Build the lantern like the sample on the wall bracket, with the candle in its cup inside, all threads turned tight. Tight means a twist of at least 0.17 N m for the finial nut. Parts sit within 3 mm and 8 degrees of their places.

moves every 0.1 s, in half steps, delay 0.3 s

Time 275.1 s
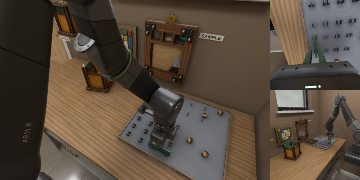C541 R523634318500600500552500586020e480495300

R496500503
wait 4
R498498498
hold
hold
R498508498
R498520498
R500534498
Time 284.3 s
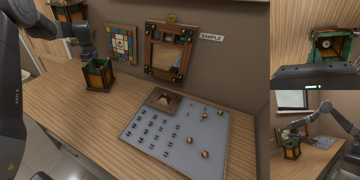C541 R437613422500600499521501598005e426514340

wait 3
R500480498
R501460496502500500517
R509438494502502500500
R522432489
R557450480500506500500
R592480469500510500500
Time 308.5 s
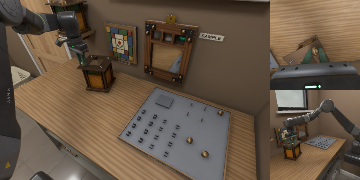C541 R424604425500600500419500558024e419512338

R502502498500548500500
R502502498500596500500
R502502498500618500500
R502502498500620500500
R501502496500620500500
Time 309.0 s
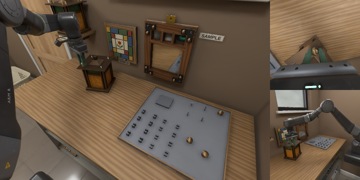C541 R424605425500600500434500575024e419513338

R501502496500618500500
R501502496500618500500
R501502496500620500500
R501502496500620500500
R501502496500620500500
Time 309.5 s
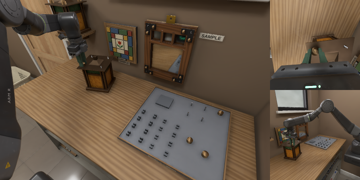C541 R424605425500600500525500597024e419513338

R501502496500620500500
R501502496500620500500
R501502496500620500500
R501502496500620500500
R501502496500620500500
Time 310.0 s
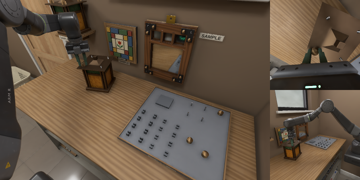C541 R424605425500600500597500522024e419513338

R501502496500620500500
R501502496500620500500
R501502496500620500500
R501502496500618500500
R499502496500618500500
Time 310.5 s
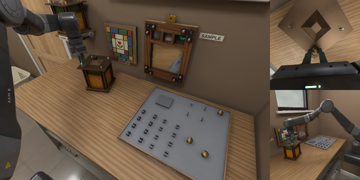C541 R424605425500600500556500417024e419513338

R499502496500620500500
R501502496500620500500
R502502498500620500500
R502502498500612500510
R502502498500572500507
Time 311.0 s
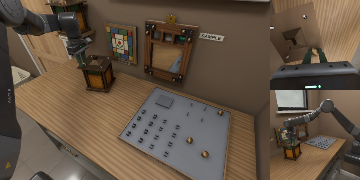C541 R424605425500600500462500407024e419513338

hold
hold
hold
R499498496
hold
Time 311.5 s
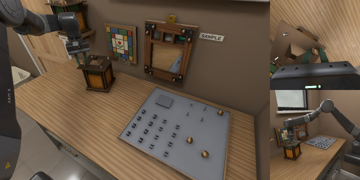C541 R424605425500600500409500458030e419513338

hold
hold
R502498498500452500500
R502498498500404500500
R501498496500384500500
R501496496500382500500
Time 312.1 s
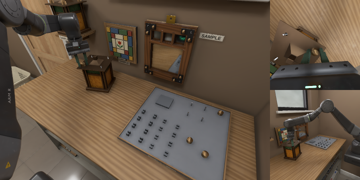C541 R424605425500600500409500458031e419513338

R500496498500382500500
R500498498500382500500
R501498496500382500500
R501498496500382500500
R502498498500382500500
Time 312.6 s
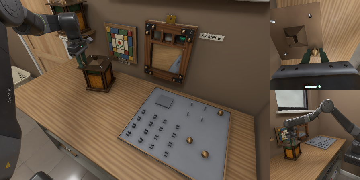C541 R424605425500600500475500403031e419513338

R502498498500382500500
R502496498500382500500
R502496498500382500500
R500498498500382500500
R499498496500382500500
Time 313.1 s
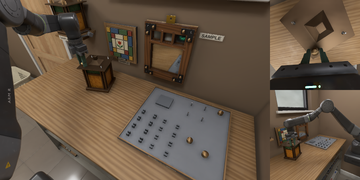C541 R424605425500600500575500433031e419513338

R501498496500382500500
R502498498500382500500
R502498498500382500500
R500498498500382500500
R499496496500382500500
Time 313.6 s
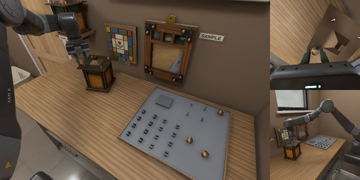C541 R424605425500600500589500545031e419513338

R501496496500382500500
R502496498500382500500
R502498498500382500500
R500498498502382500500
R500498498502390500469
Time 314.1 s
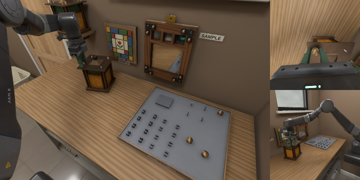C541 R424605425500600500501500600031e419513338

R501498496500432500500
R502498498500474500500
R502498498
hold
hold
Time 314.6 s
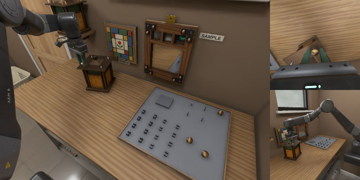C541 R424605425500600500420500559026e419513338

R502498498500550500500
R502498498500598500500
R502498498500616500500
R502498498500618500500
R502498498500618500500
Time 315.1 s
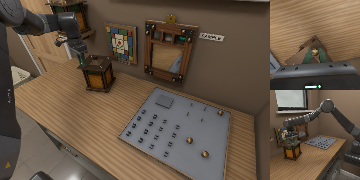C541 R424605425500600500427500568024e419513338

R501498496502618500500
R501498496502618500500
R501498496500618500500
R501498496500618500500
R501498496500618500500
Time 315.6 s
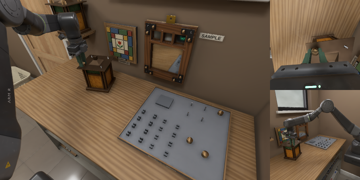C541 R423605425500600500526500597024e419513338

R501498496500618500500
R501498496500618500500
R501498496500618500500
R501498494500618500500
R501498494500618500500
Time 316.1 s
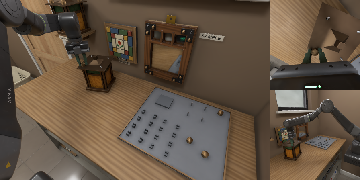C541 R424605425500600500599500511024e419513338

R501498494500618500500
R499498496500618500500
R499498496500618500500
R499498496500618500500
R499498496500618500500
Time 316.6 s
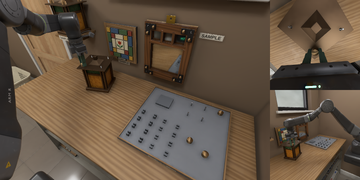C541 R424605425500600500556500417024e419513338

R499498496500618500500
R499498496500618500500
R499498496500618500500
R499498496500610500510
R500498498500570500508
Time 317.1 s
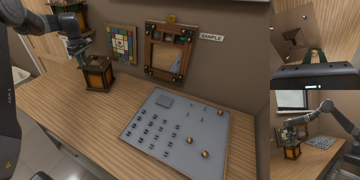C541 R424605425500600500452500412024e419513338

R500498498500526500500
hold
hold
hold
hold
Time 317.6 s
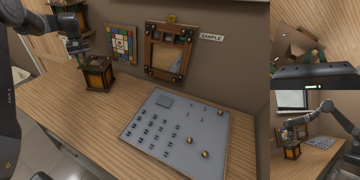C541 R424605425500600500409500458024e419513338

hold
R501496496500452500500
R501498496500404500500
R502498498502384500500
R502498498500382500500
R502496498500382500500
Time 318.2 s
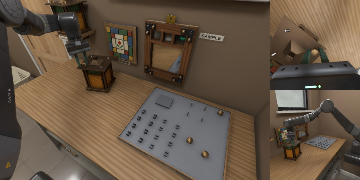C541 R424605425500600500422500438032e419513338

R500498498500382500500
R500498498500382500500
R501498496500382500500
R501498496500382500500
R502498498500382500500
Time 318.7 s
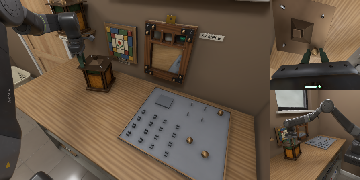C541 R424605425500600500508500400032e419513338

R500498498500382500500
R502498498500382500500
R502498498500382500500
R502498498500382500500
R499498496500382500500
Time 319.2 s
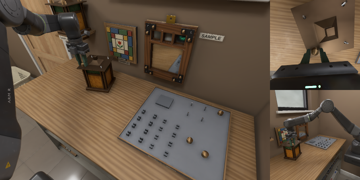C541 R424605425500600500596500471032e419513338

R499498496500382500500
R502498498500382500500
R502498498500382500500
R502498498500382500500
R499496496500382500500
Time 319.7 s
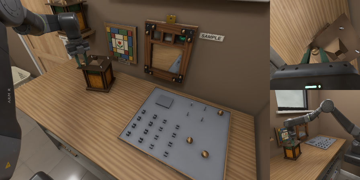C541 R424605425500600500570500572032e419513338

R499496496502382500500
R502498498502382500500
R502498498500382500500
R502498498500390500468
R500498498500430500500
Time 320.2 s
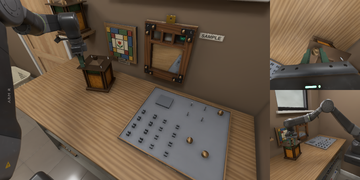C541 R424605425500600500469500595032e419513338

hold
hold
hold
hold
hold
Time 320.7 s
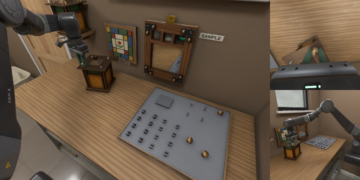C541 R424605425500600500418500558024e419513338

hold
R501498496500548500500
R501498496500596500500
R501498496500616500500
R501498496500618500500
R501498496500618500500
R501498496500618500500
R501498496500618500500
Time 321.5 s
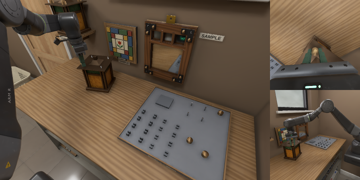C541 R424605425500600500462500592024e419513338

R501498496500618500500
R501498496500618500500
R501498496500618500500
R501498496500618500500
R501498496500618500500
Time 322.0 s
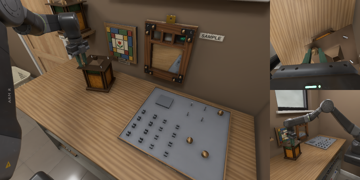C541 R424605425500600500555500583024e419513338

R501498496500618500500
R501498496500618500500
R501498496500618500500
R501498496500618500500
R501498496500618500500
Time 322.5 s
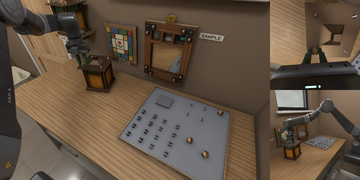C541 R424605425500600500598500479024e419513338

R501498496500618500500
R499498496500618500500
R499498496500620500500
R499498496500618500500
R501498496500618500500
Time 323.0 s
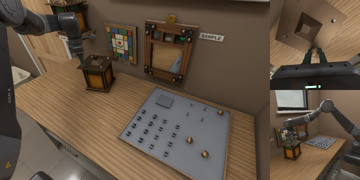C541 R424605425500600500537500407024e419513338

R501498496500618500500
R501498496500610500510
R501498496500570500508
R501498496500526500500
hold
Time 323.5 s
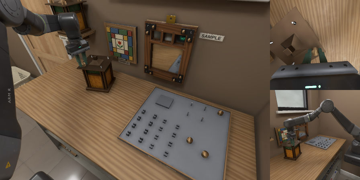C541 R424605425500600500434500425024e419513338

R500498498
hold
hold
hold
hold
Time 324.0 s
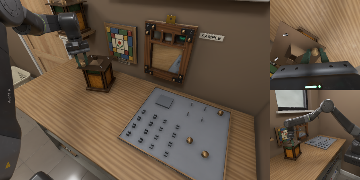C541 R424605425500600500409500458032e419513338

hold
R502498498500452500500
R502498498500404500500
R502498498500384500500
R502496498500382500500
R500496498500382500500
R499498496500382500500
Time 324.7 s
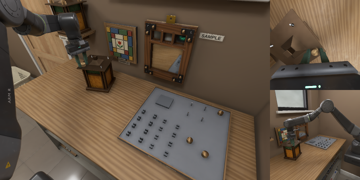C541 R424605425500600500429500430032e419513338

R501498496500382500500
R502498498500382500500
R502498498500382500500
R500498498500382500500
R502498498500382500500
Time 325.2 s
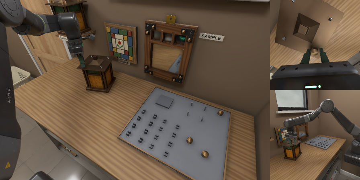C541 R424605425500600500539500408032e419513338

R501498496500382500500
R501498496500382500500
R500498498500382500500
R500498498500382500500
R502498498500382500500
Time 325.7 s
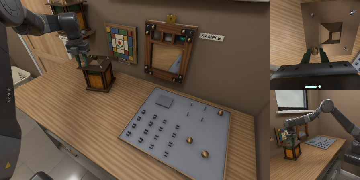C541 R424605425500600500600500492032e419513338

R502498498500382500500
R502498498500382500500
R499498496500382500500
R499498496502382500500
R501498496502382500500
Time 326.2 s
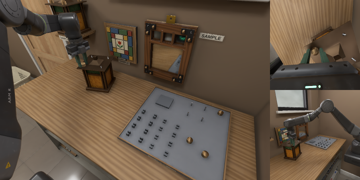C541 R424605425500600500562500579032e419513338

R502496498500382500500
R502498498500382500500
R500498498500390500468
R502498498502430500500
hold
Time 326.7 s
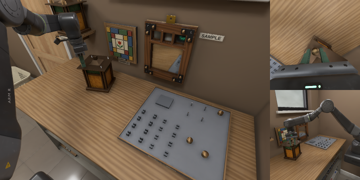C541 R424605425500600500459500591032e419513338

hold
hold
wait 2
R501498496500500500500
hold
hold
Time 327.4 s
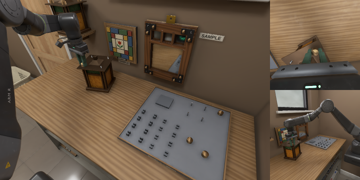C541 R424605425500600500419500558024e419513338

R501498496500548500500
R501498496500596500500
R501498496500618500500
R501498496500620500500
R501498496500620500500
R501498496500618500500
R501498496500618500500
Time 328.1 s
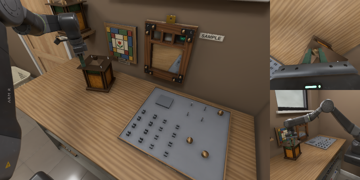C541 R424605425500600500472500596024e419513338

R501498496500620502500
R501498496500620502500
R501498496500620500500
R501498496500620500500
R501498496500620500500
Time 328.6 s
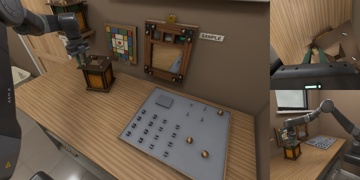C541 R424605425500600500564500577024e419513338

R501498496500620500500
R501498496500620500500
R501498496500618500500
R501498496500618502500
R501498496500620502500
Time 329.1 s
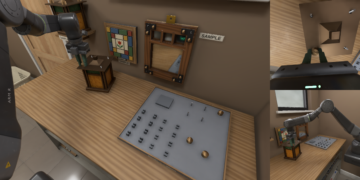C541 R424605425500600500598500479024e419513338

R501498496500620500500
R501498496500620500500
R501498496500618500500
R501498496500618500500
R501498496500620500500
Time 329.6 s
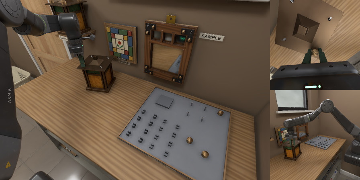C541 R424605425500600500516500401024e419513338

R501498496500620500500
R501498496500612500510
R501498496500570500507
R501498496500526500500
hold
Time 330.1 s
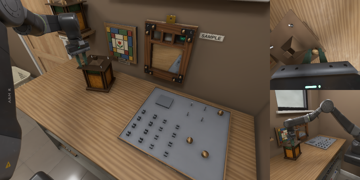C541 R424605425500600500427500432024e419513338

hold
R500496498
hold
hold
hold
R502498498500452500500
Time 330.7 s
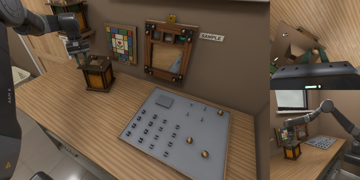C541 R424605425500600500409500458031e419513338

R502498498500404500500
R502498498500384500500
R499498496500382500500
R499498496500382500500
R502498498500382502500
R502498498500382502500
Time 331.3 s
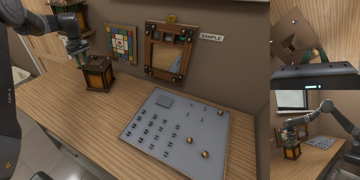C541 R424605425500600500445500416031e419513339

R502498498500382500500
R499498496500382500500
R500498498500382500500
R502498498500382500500
R502498498500382500500
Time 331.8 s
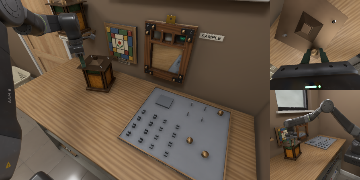C541 R424605425500600500549500413031e419513338

R501498496500382500500
R501498496500382500500
R500498498500382500500
R500498498500382500500
R502498498500382500500
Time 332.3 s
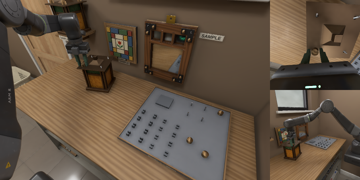C541 R424605425500600500600500493031e419513339

R502498498500382500500
R502498498500382500500
R499498496500382500500
R499498496500382500500
R502498498500382502500
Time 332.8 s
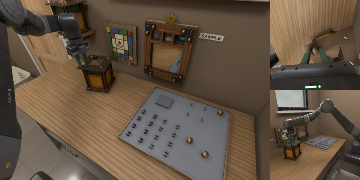C541 R424605425500600500543500590031e419513339

R502498498500382502500
R502498498502390500469
R499496496502432500500
R499496496500474500500
R502498498500496500500
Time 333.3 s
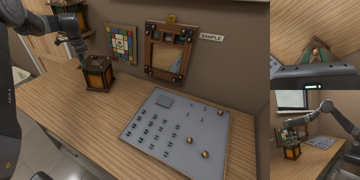C541 R424606425500600500440500580031e419513339

hold
hold
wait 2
R502500498500546500500
R502500498500592500500
R502500498500610500500
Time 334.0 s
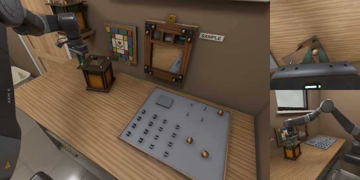C541 R423605425500600500418500558024e419513338

R502500498500612500500
R502500498500612500500
R504500497500612500500
R503500495500612500500
R503500495500612500500
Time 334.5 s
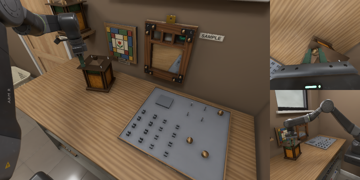C541 R423605425500600500478500598024e419513338

R503500495500612500500
R503500495500612500500
R503500495500612500500
R501500494500612500500
R501500494500612500500
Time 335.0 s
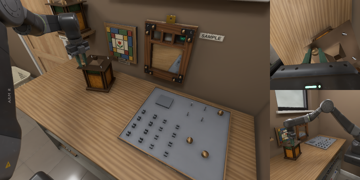C541 R423605425500600500572500569024e419513338

R501500494500610500500
R501500494500610500500
R501500494500612500500
R501500494500612500500
R499500494500612502500
